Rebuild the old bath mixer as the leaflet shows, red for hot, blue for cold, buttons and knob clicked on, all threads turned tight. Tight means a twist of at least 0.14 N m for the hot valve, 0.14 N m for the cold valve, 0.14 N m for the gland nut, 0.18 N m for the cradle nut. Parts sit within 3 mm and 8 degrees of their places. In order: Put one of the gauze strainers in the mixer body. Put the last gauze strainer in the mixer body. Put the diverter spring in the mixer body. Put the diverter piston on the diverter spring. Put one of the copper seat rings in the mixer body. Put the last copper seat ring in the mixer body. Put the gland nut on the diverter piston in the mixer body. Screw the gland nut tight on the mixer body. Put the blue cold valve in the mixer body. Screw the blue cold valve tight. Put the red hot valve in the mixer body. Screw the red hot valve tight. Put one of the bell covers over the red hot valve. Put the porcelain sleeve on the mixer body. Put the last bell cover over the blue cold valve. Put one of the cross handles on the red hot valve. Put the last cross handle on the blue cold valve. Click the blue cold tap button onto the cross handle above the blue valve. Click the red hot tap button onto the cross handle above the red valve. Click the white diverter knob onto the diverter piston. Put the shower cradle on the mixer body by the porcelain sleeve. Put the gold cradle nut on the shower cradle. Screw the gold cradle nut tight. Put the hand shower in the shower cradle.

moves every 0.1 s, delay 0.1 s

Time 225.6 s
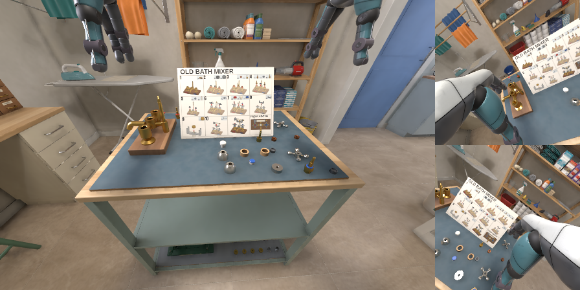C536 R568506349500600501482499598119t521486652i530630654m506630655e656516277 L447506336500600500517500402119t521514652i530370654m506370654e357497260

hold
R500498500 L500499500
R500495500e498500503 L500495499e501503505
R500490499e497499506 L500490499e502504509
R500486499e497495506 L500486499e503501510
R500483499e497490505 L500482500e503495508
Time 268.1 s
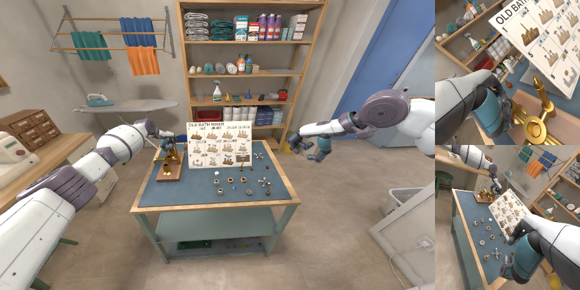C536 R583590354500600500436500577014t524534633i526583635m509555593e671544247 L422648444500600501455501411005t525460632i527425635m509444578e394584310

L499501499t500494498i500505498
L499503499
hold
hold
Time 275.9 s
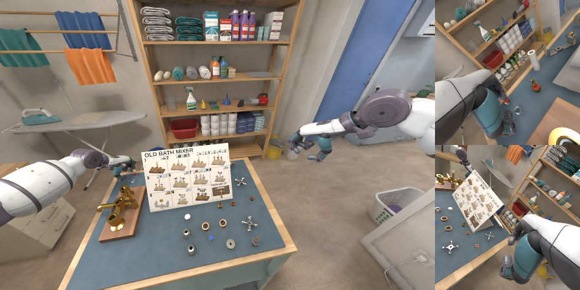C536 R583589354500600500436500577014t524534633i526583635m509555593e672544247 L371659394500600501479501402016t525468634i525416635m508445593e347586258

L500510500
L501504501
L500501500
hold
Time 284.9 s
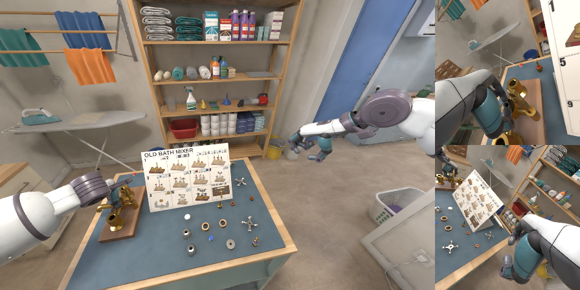C536 R583589354500600500436500577014t524534633i526583635m509555593e671544247 L386648346500600500567500426007t525462633i526424635m509444578e336581232

Lt500501500i500499500
Lt500501500i500499500
Lt500503500i499497500
Lt500505500i499496499
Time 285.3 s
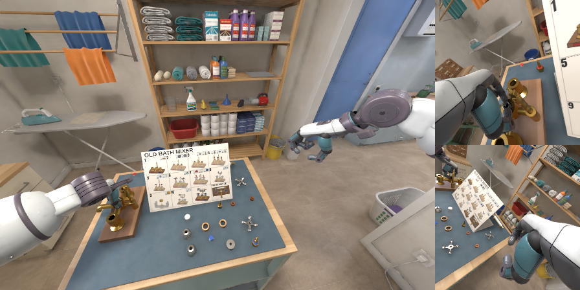C536 R583589354500600500436500577014t524534633i526583635m509555593e671544246 L386649346500600500568500427009t524463634i526422635m509444578e336581232

Lt500503500i499496500m500501504
Lt500501500m500502508
L500497500i500499500m500502509
L500494500m500501509
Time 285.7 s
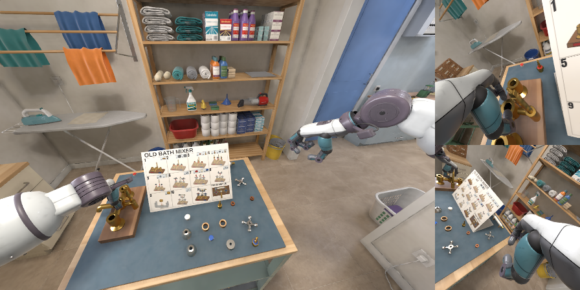C536 R583589354500600500436500577014t524535633i526583635m509555593e671544246 L386648346500600500568500426014t524466633i526418635m509446584e336582232

L500491500m500500506
L500490500m500499504
L500492500m500499502
hold
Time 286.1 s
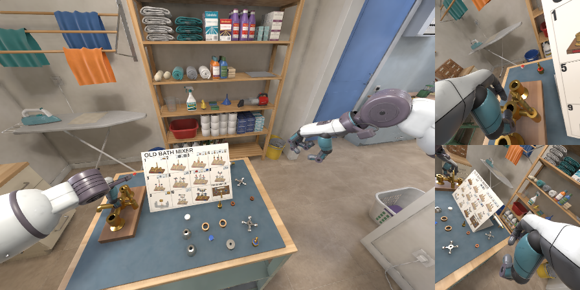C536 R583589354500600500436500577014t524534633i526583635m509555593e671544247 L386645346500600500568500426014t524466633i526418635m509446592e336581232

Lm500500501
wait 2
L500490500500501500500t500497500i500503500
L500478500500503500500t500495500i501505500
L500463501500504500500
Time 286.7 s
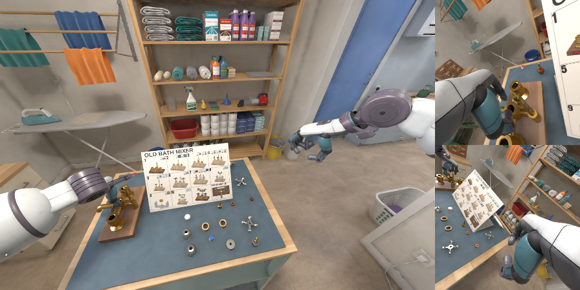C536 R583589353500600500436500577014t524534633i526583635m509555593e671544246 L386644346500600500567500426013t524466633i526418635m509446593e336580232

L500455500500505500500i500503500e494479497
L500447500500507499500
L501445500500509499500t500499500
L508450501500512500500t500501499i500502499m500500499
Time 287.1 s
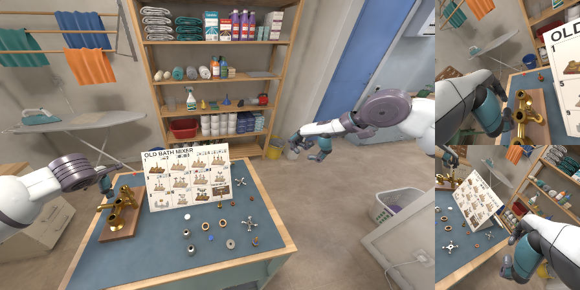C536 R583589354500600500436500577014t524534633i526583635m509555593e671544247 L386626346500600500562500421006t524461633i526423635m509446593e334572231

L518459503500515500500t500501500i500500501m500500501
L535480504499517500500t500500499i500501500m500500501
L549498505499518499500t500499500i500499500m500500501e506508522
L556513506500517499500e509515527
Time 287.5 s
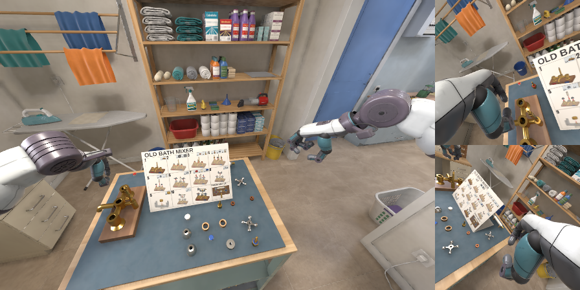C536 R583589354500600500436500577014t524535633i526583635m509555593e671544247 L393610347500600501545501411006t524462633i526424635m509446593e333569233

L556516507501516499500e511518528
L555521505500515500500
L555520505500515500500
L555521505500515499500
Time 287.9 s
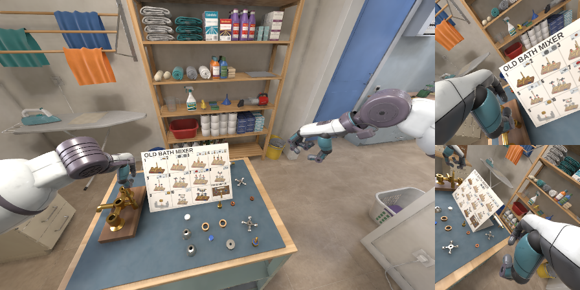C536 R583589354500600500436500577014t524535633i526583635m509555593e671544247 L416616349500600500524500403006t524461633i526423635m509446593e337576244

L555520505500515499500
L554521505500514499500e520520530
L554521505500514499500e521519530
L554520506501515499500e523520529
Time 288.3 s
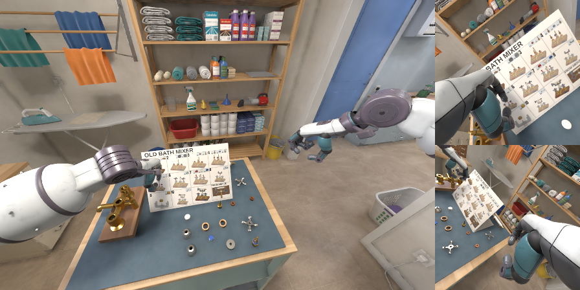C536 R583589354500600500436500577014t524534633i526583635m509555593e671544247 L438624351500600500503500400006t524461633i526423635m509446593e345585257

L554521505501515500500e526521529
L555520505500515500500e527520529
L555520505500514499500e529519528
L554521506500514499500e529519527
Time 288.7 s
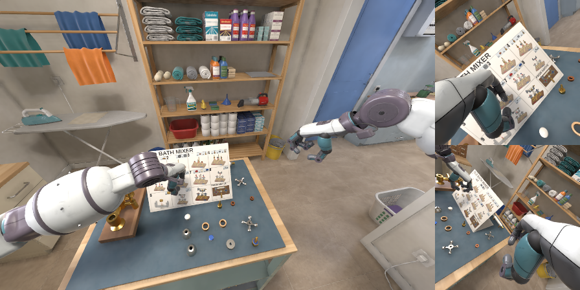C536 R583589354500600500436500577014t524535633i526583635m509555593e671544247 L460633353499600500482500402006t524461633i526423635m509446593e356594270

L554522505501515499500e530518526
L554522505501515499500e531517526
L553522505500514499500e532516524
L548522505500513499500e531515521
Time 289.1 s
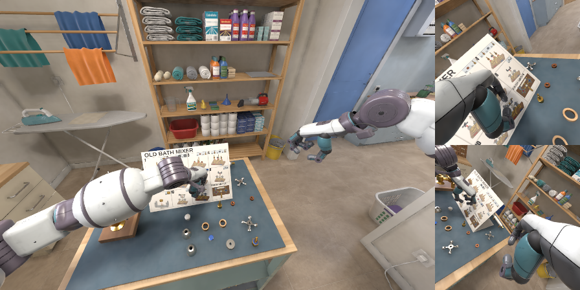C536 R583589354500600500436500577014t524535633i526583635m509555593e671544247 L483641355500600500462500407006t524461633i526423635m509446593e369601281

L541522504501511499500e527513516
L528524502501507499500
L516522501501504499500
L506517501500502500500
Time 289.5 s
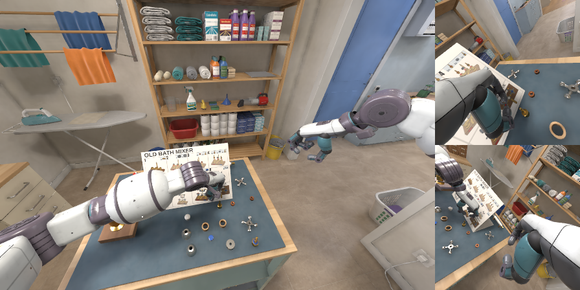C536 R583590354500600500436500577014t524534633i526583635m509555593e671544247 L500651356500600500448500414006t524461633i526423635m509446593e380606288

L502510500
hold
hold
hold
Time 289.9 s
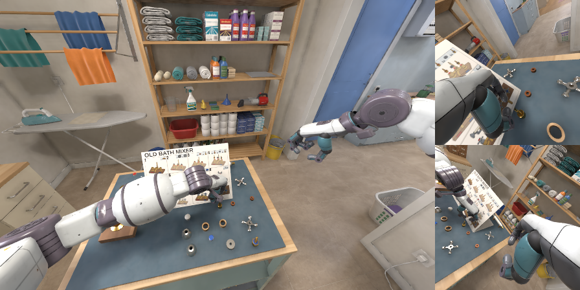C536 R583589354500600500436500577014t524534633i526583635m509555593e671544247 L501655356500600500447500415006t524461633i526423635m509446593e382608288

hold
L502508495
L505517490
L505523490
L503521496t500499500i500501500
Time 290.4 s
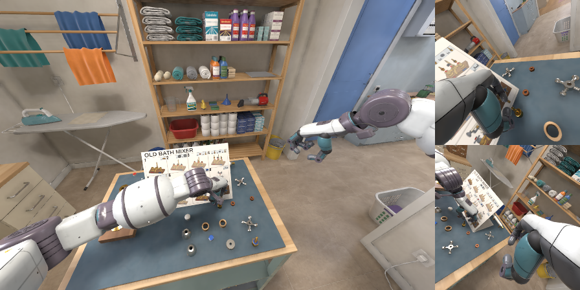C536 R583589354500600500436500577014t524534633i526583635m509555593e671544247 L502659355500600500447500415006t524461633i526423635m509446593e382610286

L501516500m500500499
L500511500t500497499i500503499m500500497
L499505500t500501500i500499500m500500499
Lt500499500i500501500
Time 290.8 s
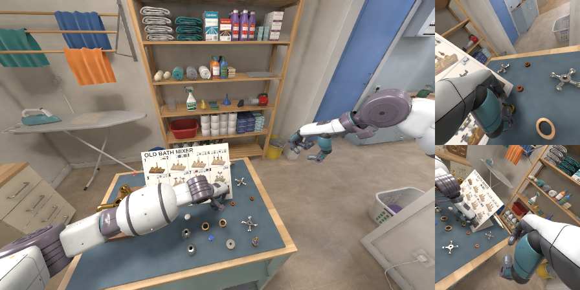C536 R583589354500600500436500577014t524534633i526583635m509555593e671544247 L503666353500600500447500415004t525459633i527424635m509446592e383614284

Lt500497499i500503499m500500498
Lm500500496
Lt500500501i500500501m500500502
Lt500498501i500502501
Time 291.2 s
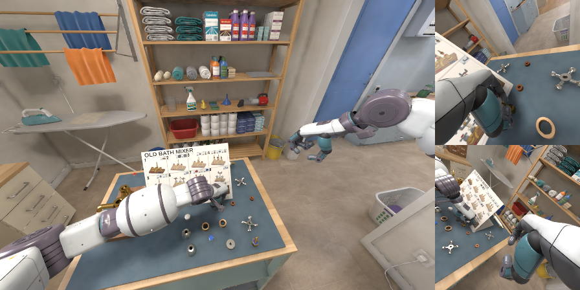C536 R583589354500600500436500577014t524534633i526583635m509555593e671544247 L503666354500600500447500415001t525457632i527427634m509446590e383614284

Lt499497501i500503501
Lt500496500i501504500m500500501
Lt500496500i501504500
Lt500500499i500501500
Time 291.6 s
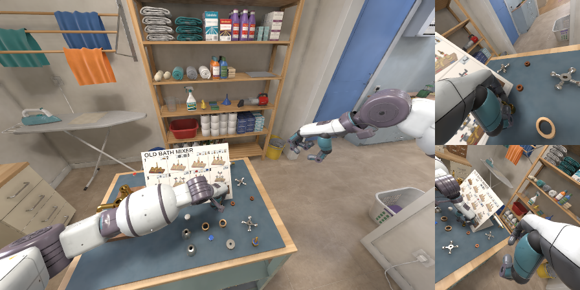C536 R583589354500600500436500577014t524534633i526583635m509555593e671544247 L503666354500600500447500415000t524455633i527429635m509446593e383614284

Lt500499499i500502499m500500498
Lt501496498i501504498m500501496
Lt501495498
Lt501494498i501505498m500500496
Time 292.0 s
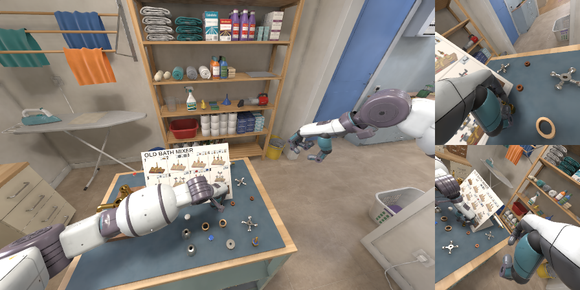C536 R583589354500600500436500577014t524535633i526583635m509555593e671544247 L503666354500600500447500415000t524455633i527430635m509446591e383614284

Lm500500496
Lm500500496
Lm500500496
Lm500500496
